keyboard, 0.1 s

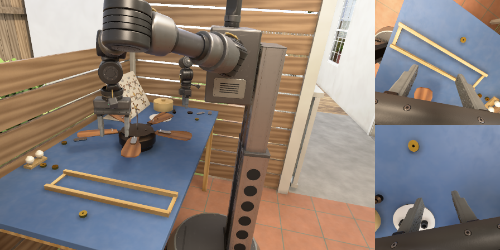R 14 544 1635, 1 100 -1, 31 -1 -95, 52. L -226 370 779, 0 100 0, -100 0 -6, 70. Base. Camera 1436, 2 39 92, 100 -6 0

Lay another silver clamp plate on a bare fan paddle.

R> d14 f7 w22 q2
